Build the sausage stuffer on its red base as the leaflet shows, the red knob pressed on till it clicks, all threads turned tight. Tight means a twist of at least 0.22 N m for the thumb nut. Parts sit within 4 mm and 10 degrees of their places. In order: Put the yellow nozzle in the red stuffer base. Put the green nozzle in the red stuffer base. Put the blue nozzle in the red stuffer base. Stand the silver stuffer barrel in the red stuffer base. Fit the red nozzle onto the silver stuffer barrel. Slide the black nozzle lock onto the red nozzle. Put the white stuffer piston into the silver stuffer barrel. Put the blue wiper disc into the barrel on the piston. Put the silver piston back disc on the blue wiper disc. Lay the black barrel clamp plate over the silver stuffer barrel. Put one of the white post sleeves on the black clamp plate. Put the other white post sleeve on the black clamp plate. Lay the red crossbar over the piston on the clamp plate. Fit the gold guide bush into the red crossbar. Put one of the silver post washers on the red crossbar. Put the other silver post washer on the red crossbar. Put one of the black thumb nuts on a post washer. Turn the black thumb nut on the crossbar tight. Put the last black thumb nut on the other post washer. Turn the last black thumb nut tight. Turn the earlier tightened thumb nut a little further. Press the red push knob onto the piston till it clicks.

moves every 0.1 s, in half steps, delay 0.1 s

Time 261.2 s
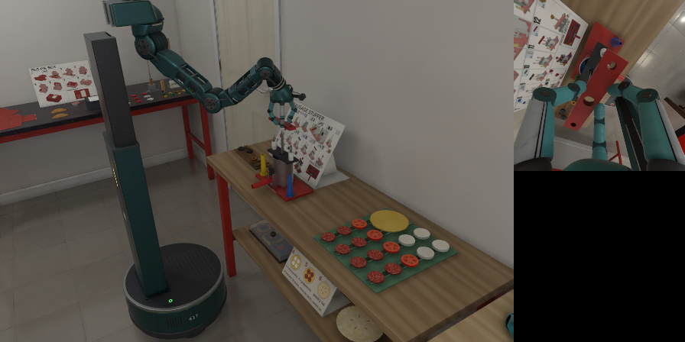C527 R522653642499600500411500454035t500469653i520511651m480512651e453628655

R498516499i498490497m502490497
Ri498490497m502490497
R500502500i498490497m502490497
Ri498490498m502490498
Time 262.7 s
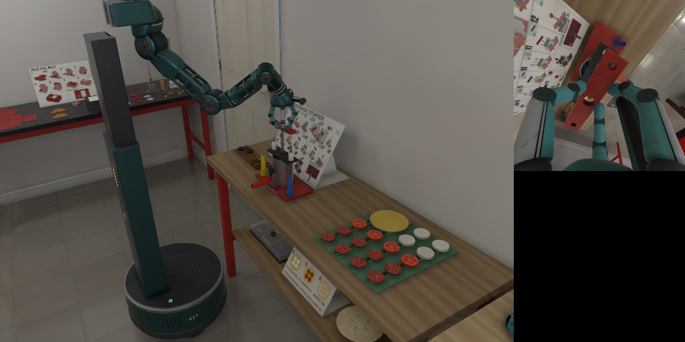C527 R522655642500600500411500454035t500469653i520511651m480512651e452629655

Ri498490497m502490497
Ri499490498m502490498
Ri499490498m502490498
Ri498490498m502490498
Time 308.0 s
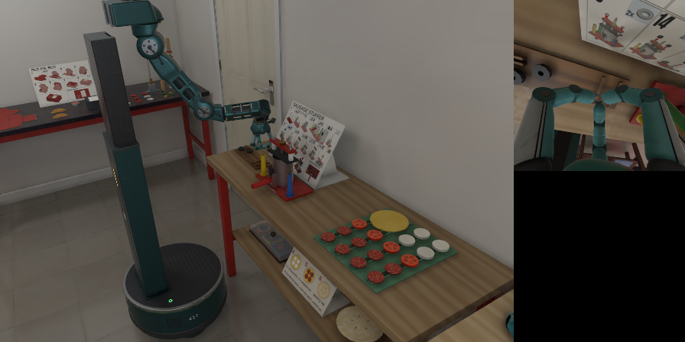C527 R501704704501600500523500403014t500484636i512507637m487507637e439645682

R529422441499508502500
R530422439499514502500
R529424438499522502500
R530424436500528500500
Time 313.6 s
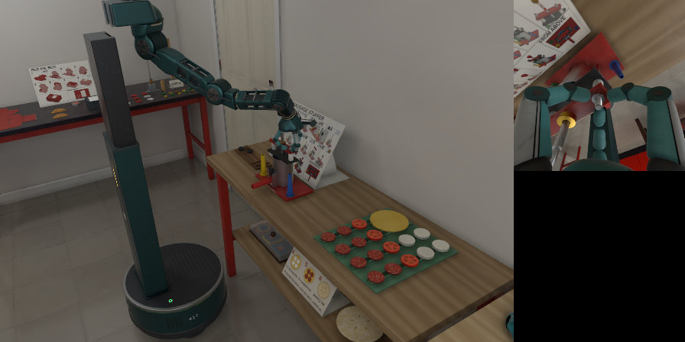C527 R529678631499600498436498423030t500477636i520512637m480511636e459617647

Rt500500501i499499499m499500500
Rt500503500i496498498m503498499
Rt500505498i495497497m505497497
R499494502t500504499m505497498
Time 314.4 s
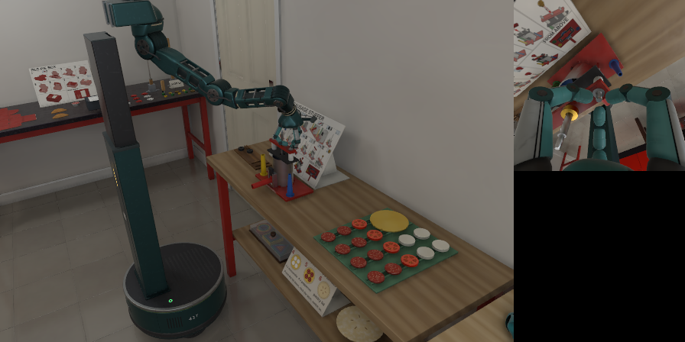C527 R529672631499600498436498423022t500480635i517510634m484509634e459617647

Rt500498501
Rt500499501i501501501
R500500500
hold
Rt500498503i502501503m498501503
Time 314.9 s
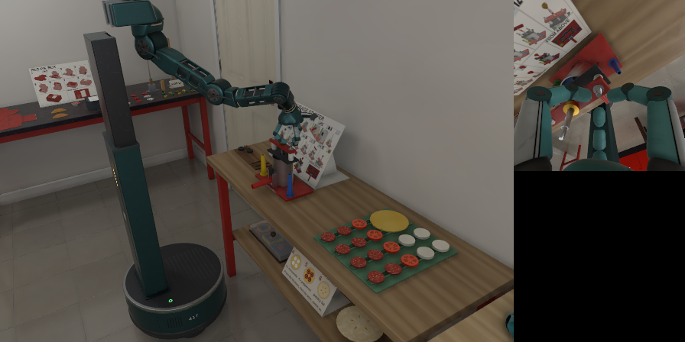C527 R529670631498600498436498423027t500478637i519511636m481511636e459617647

Rt500487510i514508512m487508512
Rt500466517i533519518m467519518
Rt500448514i547527514m453527514
Rt500456507i542524505m458524505
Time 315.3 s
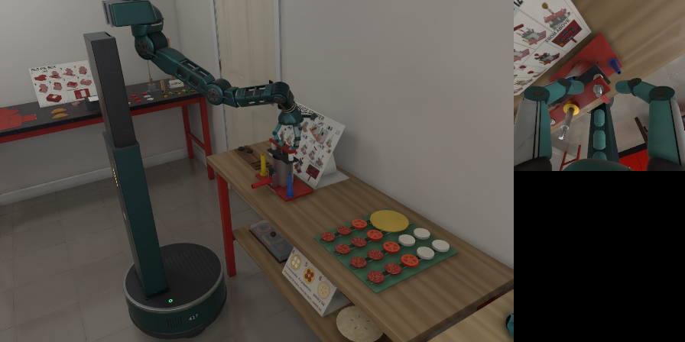C527 R529670631498600498436498423092t500447654i547527654m452527654e459617647

Rt500471499
Rt500487497
Rt500493498
hold
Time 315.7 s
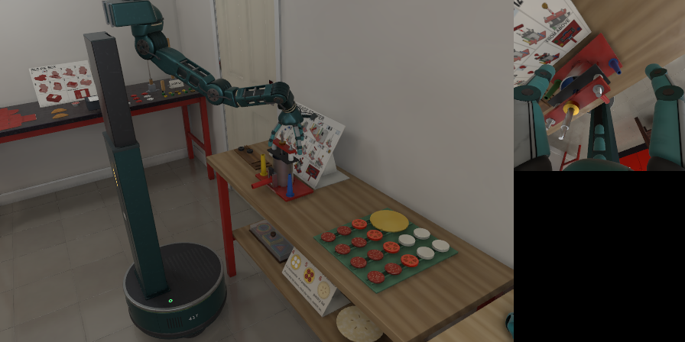C527 R529670631498600498436498423148t500416652i573542653m427542653e459617647

Rt500499500
hold
R496496507t500509500i495497499m505497499
R491488518t500513500i491495499m509495499
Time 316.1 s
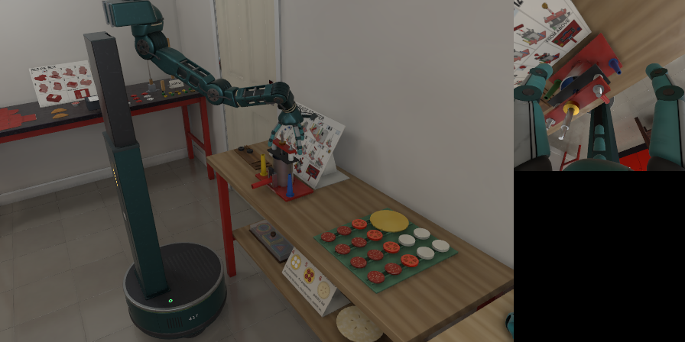C527 R528670632498600498436498423144t500420653i570540653m430540653e459617647

R485470533500498500500i491495500m509495500
R479448543t500508500i490494500m510494500
R473434554502498501500t500505500i490494500m510494500
R469430563502498501500t500505500i490494500m510494500
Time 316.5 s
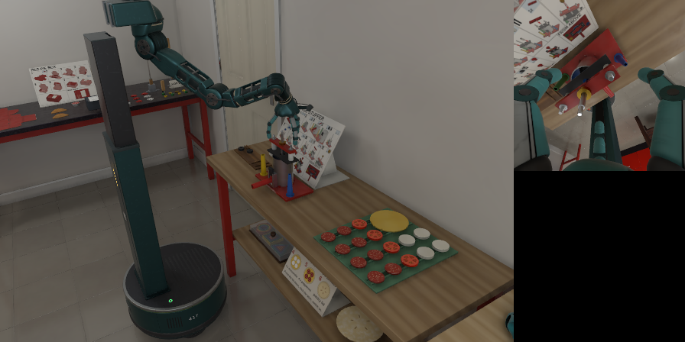C527 R523658642499600499437498422117t500432653i557533653m443533653e456623652

R463438573t500505500i490494500m510494500
R458452582502498501500t500506500i490494500m510494500
R454476589t500507500i490494500m510494500
R453500593502498501500t500508500i490494500m510494500
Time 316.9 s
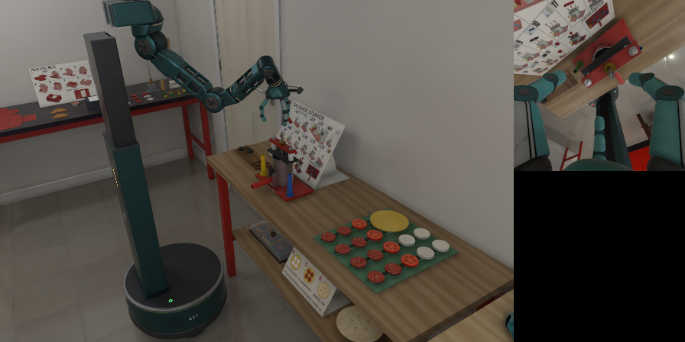C527 R514650661500600499438499422094t500439653i546526653m454526653e453630660

R455522592502496501500t500509500i490494500m510494500
R457538588501496503500t500509500i490494500m510494500
R457550584t500509500i490494500m511494500
R460556578502496501500t500509500i489494500m511494500
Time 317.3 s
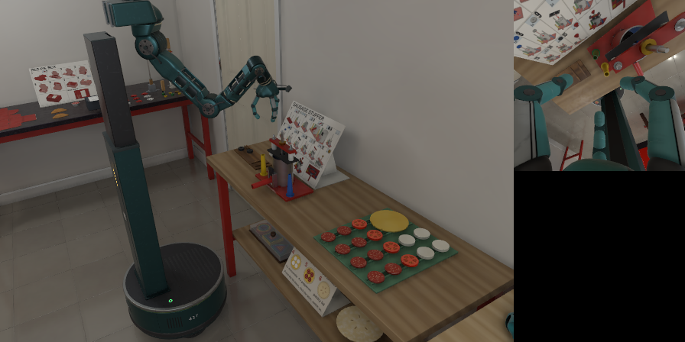C527 R506657678499600499440499420072t500449653i536521653m464521653e445640672

R464562576t500512500i490494500m510494500
R465566574500496500500t500512500i495497500m505497500
R466568572t500512500i496498500m504498500
R467570571501498498500t500506500
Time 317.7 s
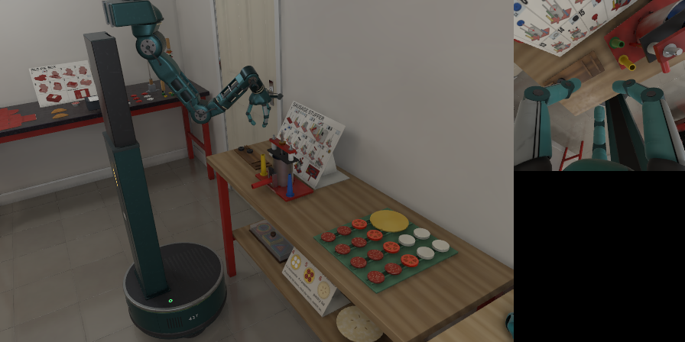C527 R497673696499600499442499419048t500464653i527515653m473515653e433649680

R468572572503498499500t500503499i493496498m507496498
R468572572503496499500t500502500i499499500m501500500
R468572572i499499500m501499500
R470570573500498500500t500505499i497498499m503498499
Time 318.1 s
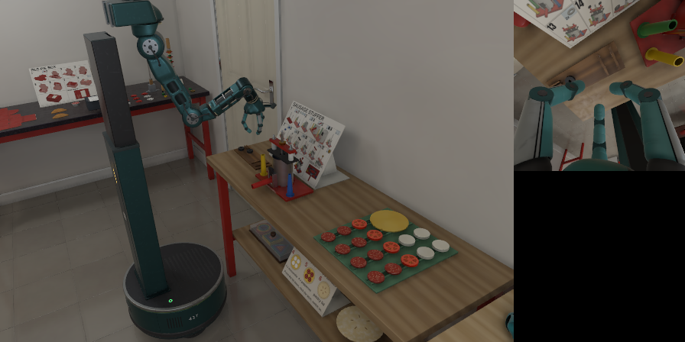C527 R491687710500600500443500418042t500467653i524514652m476514652e421654685

R472568573501498498500t500502500i502501500m498501500
R471568575501498498500t500503500
R473564567m497502501
R480556558503498499500
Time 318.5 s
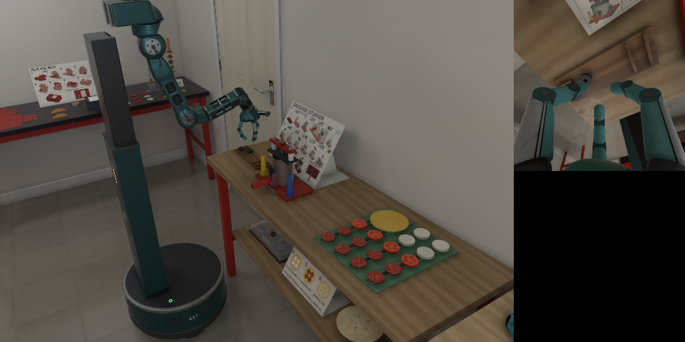C527 R485704728500600500445499417042t500470652i525515652m475514652e415655688

R487546541
R494534520
R499524506
R500516500
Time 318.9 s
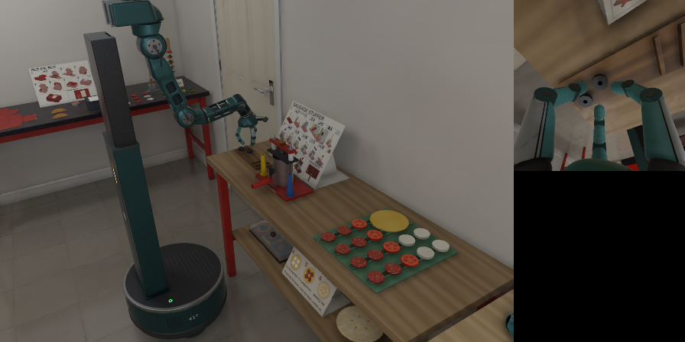C527 R484711732500600500445500417042t500471652i525515652m475515653e414655689

R498508499
hold
R500500500
hold
hold
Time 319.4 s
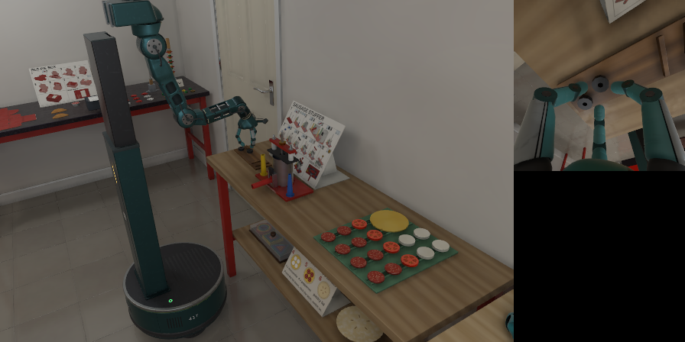C527 R484712732500600501445500416042t500471652i525515652m475515653e414655689

hold
R503514499
R504530497498500499500
R502534496
R501532498
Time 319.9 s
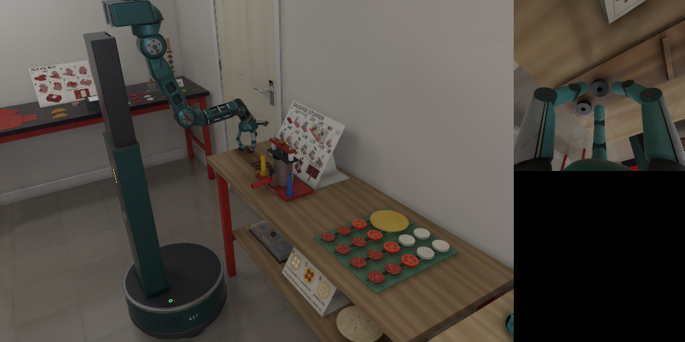C527 R484717732500600500445500416042t500471652i525515652m475515653e415655689

R500524500
R500516500
hold
hold
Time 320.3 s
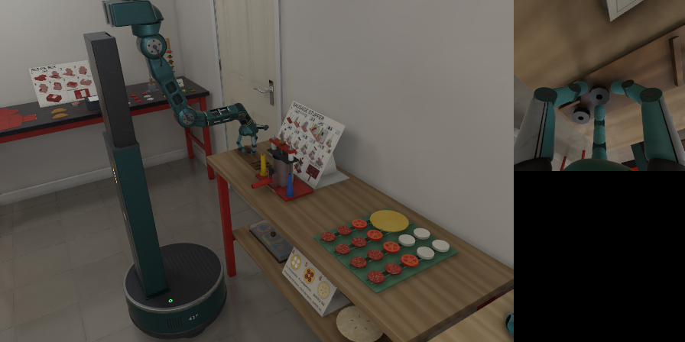C527 R484721732500600500445500416042t500471652i525515652m475515653e415655690

hold
Rt500505500i496498500m505497500
hold
Rt500505500
Rt500505500i496498500m505497500
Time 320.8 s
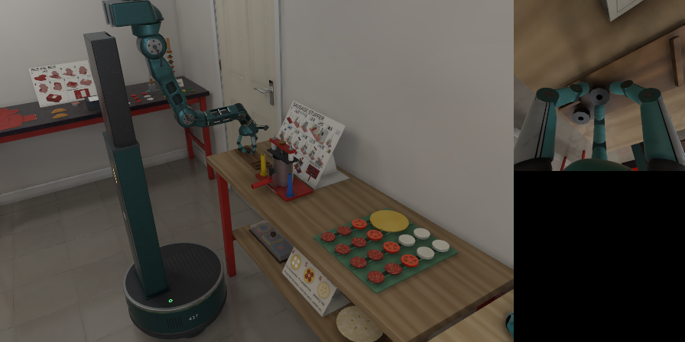C527 R484721732500600500445500416033t500475652i522513652m479512653e415655690

Rt500505500i496498500m505497500
Rt500501500m502499500
Rt500503499i497498499m504497498
Rt500507497i492495496m510494495
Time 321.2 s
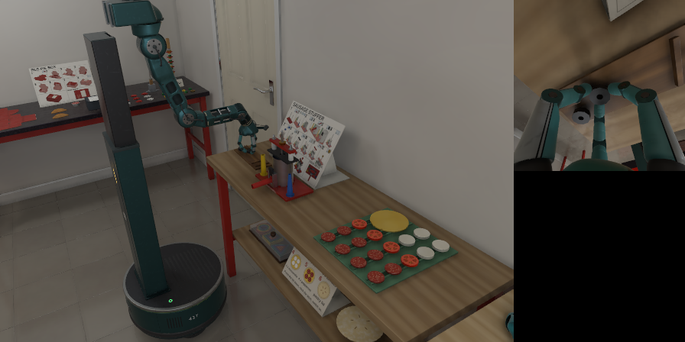C527 R484721732500600500445500416030t500477653i521512653m480511653e415655690

Rt500512495i487492493m514492492
Rm514492493
R500490500
R500474500
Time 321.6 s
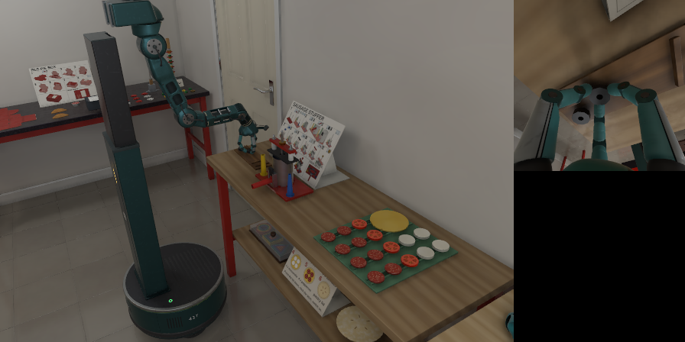C527 R484720732500600500445500416027t500478652i520512652m482511652e415655689

R503454495t500509496i490494495m511494495
R508438481500504500500t500507497i492495496m508495496
R517426464500508500500
R523422449499510502500t500508496i490494495m510494495
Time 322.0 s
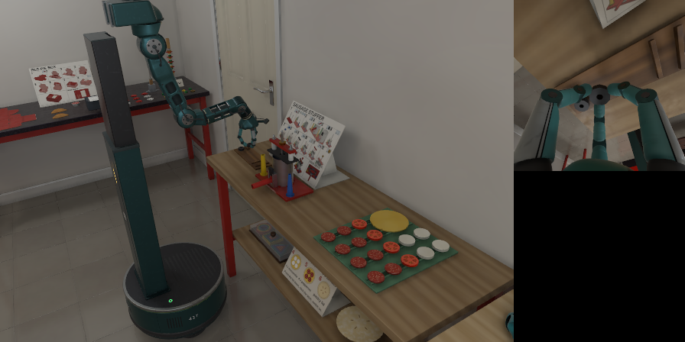C527 R487705726501600500442501419028t500478652i520512652m481511652e415655688

R528422440499514502500t500510496i489493495m512493495
R531422435499516502500t500511495i488492494m513492493
R531424433500516500500m513492494
R532426431500516500500
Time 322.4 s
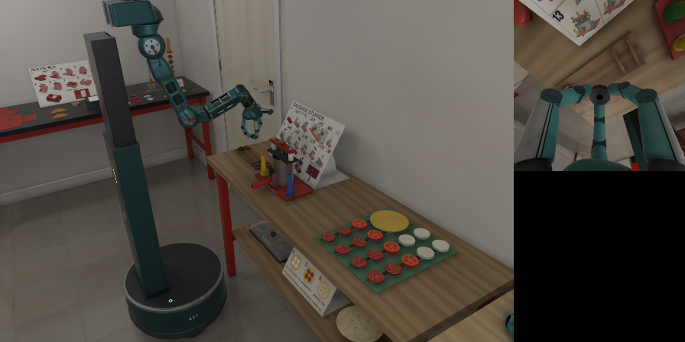C527 R493688712501600501433501426027t500478652i520512652m482511652e419654686

R532428428497518501500i488492494
R534428428497518501500
R535432426499518502500
R534436423499518502500t500509497i490493496m511494495
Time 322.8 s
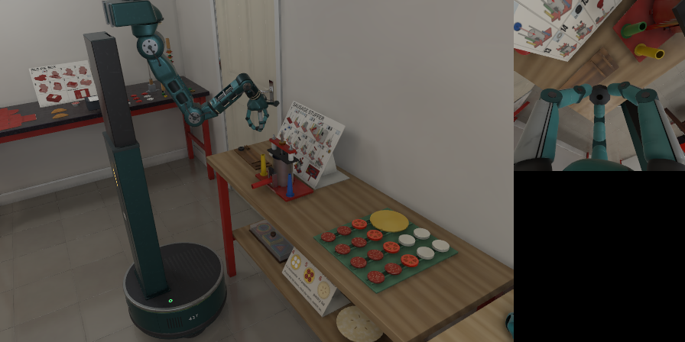C527 R500672695500600500423500436027t500478652i520512652m482511652e429650682

R534440420500518500500t500507497i492495496m508495496
R535444419498518499500i492494496
R536450415498516499500i492494496
R537460411500514500500
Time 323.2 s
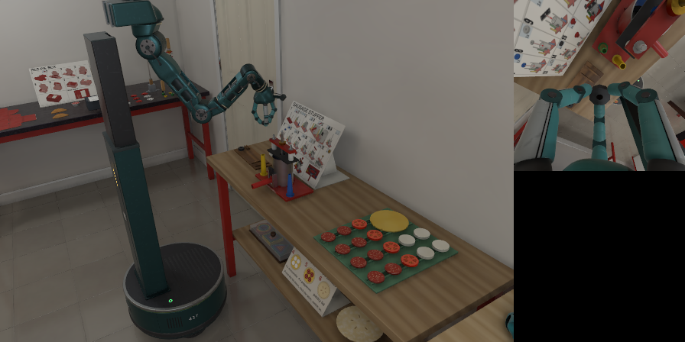C527 R508661676501600500415501447028t500478652i520512652m481511652e440644674

R535478414499512502500
R531500426497510501500
R521516448498508499500t500508497i491494496m509494496
R510524473t500507497i492494496m509495496
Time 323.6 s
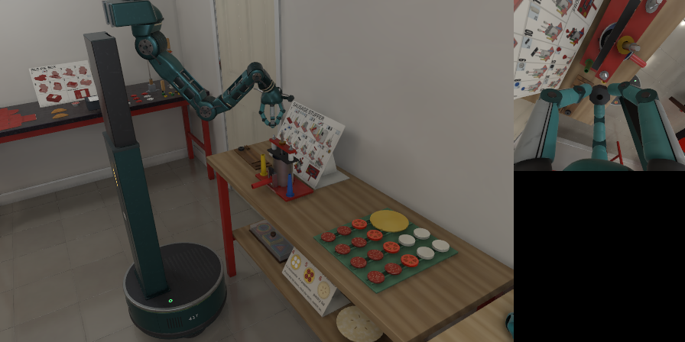C527 R513661663500600500412500453028t500478652i520512652m481511652e444640667

R502524492
R498518499
R500510500
hold
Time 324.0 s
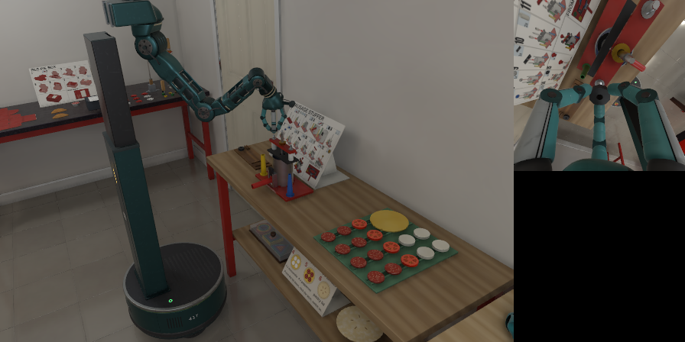C527 R513665662500600500412500453028t500478652i520512652m481511652e443641667

Ri492494496
Ri492494496
Ri492494496
Ri492494496
Ri492494496
Ri492494496
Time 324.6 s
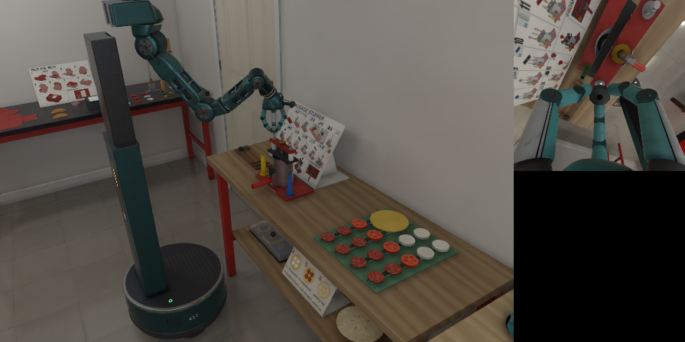C527 R513665661500600499412500453028t500478652i520512652m481511652e443641667

Ri492494496
Ri492494496
Ri492494496
R499502502i492494496
R499506502i492494496
R499510502501502498500i492494496
R500510500i492494496
R500508500500500500500i492494496
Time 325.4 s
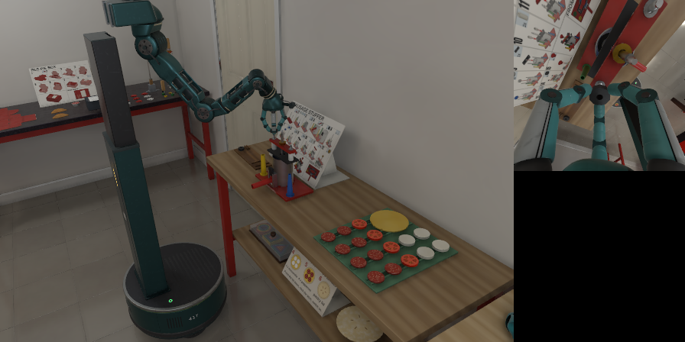C527 R513666662501600500411501453028t500478652i520512652m481511652e442642667

R500510500i492494496
R499510502i492494496
R500510500i492493496
R500510500i493493497
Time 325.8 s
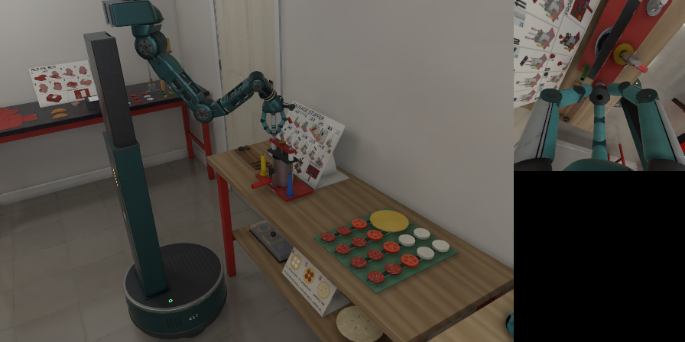C527 R513669662501600500412500453028t500478652i520512651m481511652e441643667

R500510500i493493497
R500508500i493493496m508494496
R500508500i492493496m508494496
R500506500i492493496m508494496
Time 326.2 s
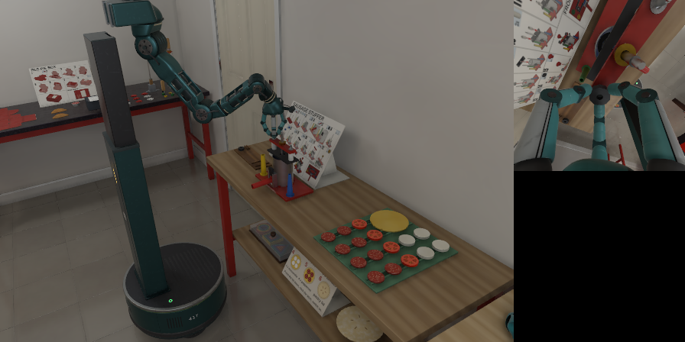C527 R513671662500600500412500453028t500478652i520512652m481511652e440643667

Ri492493496m508494496
Ri492493496m508494496
Ri492493496m508494496
Rt500508497i492493496m509494496
R502506501t500509496i490491495m511493495
R502510501t500511496i488491494m513492494
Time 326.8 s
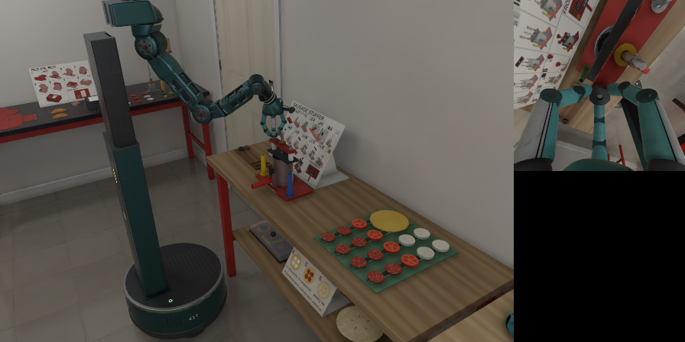C527 R513671662501600500412501453028t500478652i520512651m481511652e440643667

R500510500502512501500t500510496i488491494m513492494
R502512501502534501500i488491494
R502512501499550502500i489491495m512492494
R502510501499556502500i489491495m512492494
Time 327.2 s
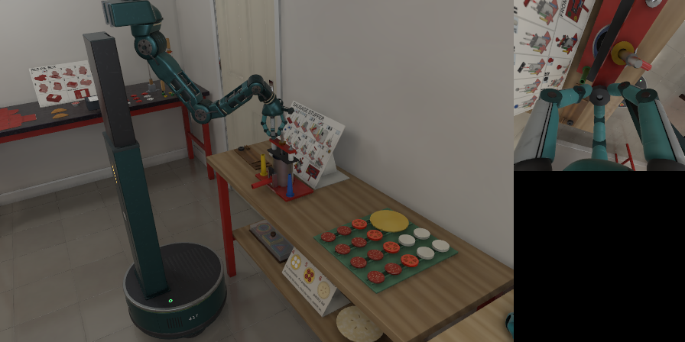C527 R513671662501600500405501469027t500478652i520512651m481511652e439644669

R502512501500544500500i489491495m512492494
R502512501500520500500i489491494
Ri489491494
Ri489491495
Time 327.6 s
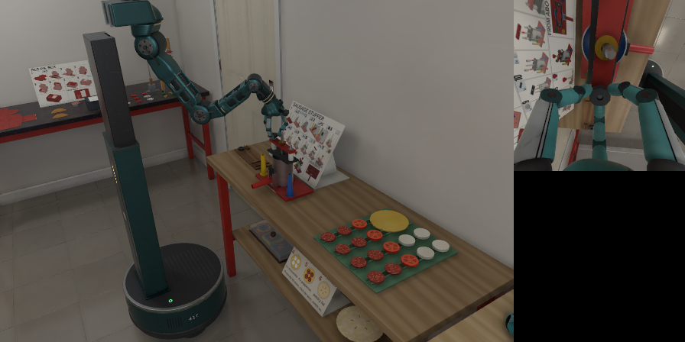C527 R513671662501600500400501493027t500478652i520512651m482511652e438645671

Ri489491495
R504502500500500500500i489491495
Ri489491495
Ri488490494
Ri488490494
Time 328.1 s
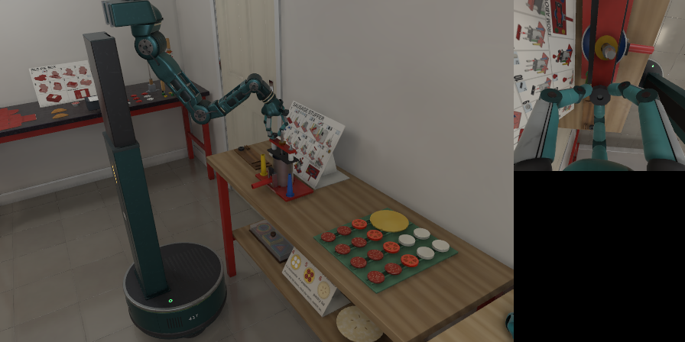C527 R513671662501600500400501493027t500479652i520512651m481511652e438645671

R503502499i488490494
Ri488490494
Ri488490494
Ri488490494
Ri488490494
R502504501t500505498i494495497m506496497
R502508501499500502500t500501500i499500500m501500500
R502512501t500499500i501500500m499500500
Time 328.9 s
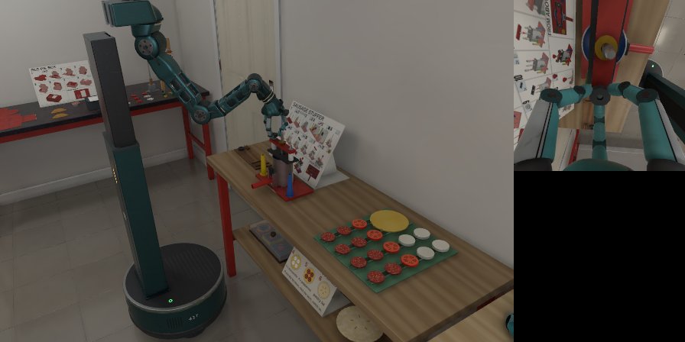C527 R513671662502600500400501493028t500478652i520512651m481511652e438645671

Rt500498500i501501500m499501500
hold
R500502500
R498496499
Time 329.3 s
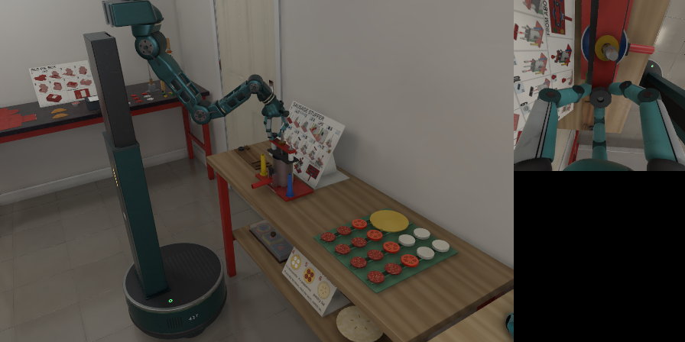C527 R514672662501600500400501493032t500476652i522513651m479512652e438645671

R498486499
R501478498502502501500
R503472499
R501476498i499499500
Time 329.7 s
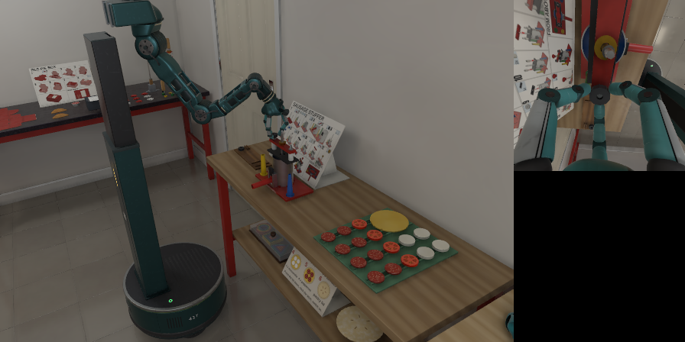C527 R513669662500600500400500494032t500476652i522513651m479512652e440644670

R500488500t500499500m498501500
Rt500498500i500500501
Ri501501501
Rt500498501
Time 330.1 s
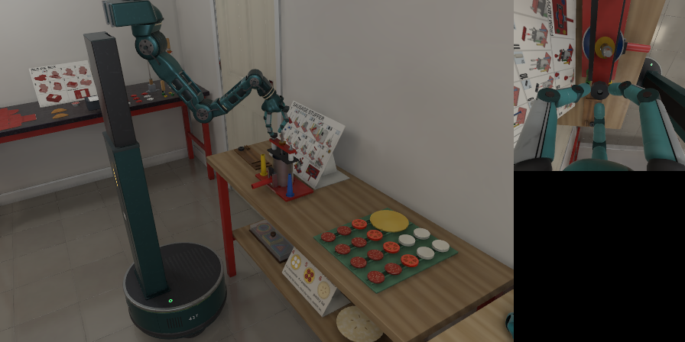C527 R513667662500600501400500494034t500474652i522513652m478513652e440644670

R500500500499474502500t500503501i497498501m503498501
R500502500499432502500i496498500
R501502498500402500500t500505500m504498500
R501500498501394498500t500502499m502499499
